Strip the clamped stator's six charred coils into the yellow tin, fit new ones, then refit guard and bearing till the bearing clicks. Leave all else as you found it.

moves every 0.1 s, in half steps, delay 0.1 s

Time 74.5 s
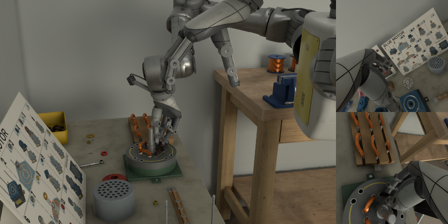C520 R495623518480593470553536577003t517539634i526559635m507559635r489545562e519533586 L516548417500600500597500524104t509510633i525388635m506387635r489387631e577513345

Rt501512496
R501492503t501512496r500502499
R501480503t500512496
R502468501t500512496
R503462502t500512496
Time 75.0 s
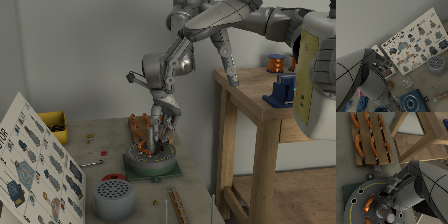C520 R494621519480593470553536577003t517539634i526559635m506558635r489547560e520532587 L515548417500600500597500524104t509510633i525388635m506387635r489387631e576513345

R503464502t500512496
R503468499t500512496
R503478499t500512496
R502488501t500512496
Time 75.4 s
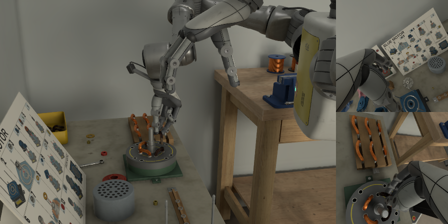C520 R495614518480593470553536577003t517539634i526559635m506558635r489547560e521527587 L516548417500600500597500524104t509510633i525388635m506387635r489387631e577513345

Rt500512496
Rt500512496
Rt500512496
R503486502t500512496
R503464502t500512496e506472499
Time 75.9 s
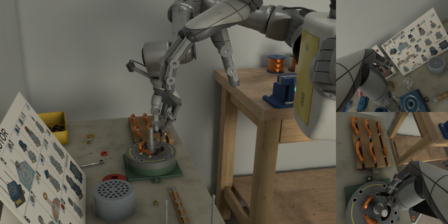C520 R495613519480593470553536577003t517539634i526559635m506559635r489547560e521526587 L516548417500600500597500524104t509510633i525388635m506387635r489387631e577513345

R502442501497506501500t500512496
R501426503492520497500t500512496
R498436506489526498500t500512496
R489460509489524498500t499512496
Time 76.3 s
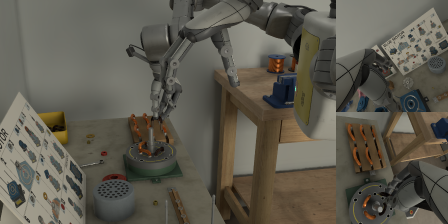C520 R494601519478592469560538571003t517539634i526559635m506558635r489547560e523520589 L516548417500600500597500524104t509510633i525388635m506387635r489387631e577513345

R485482512491522499500t499512496
R483492511491520499500t499512496
R481494514491520499500t499512496
R473498518491520499500t499512496
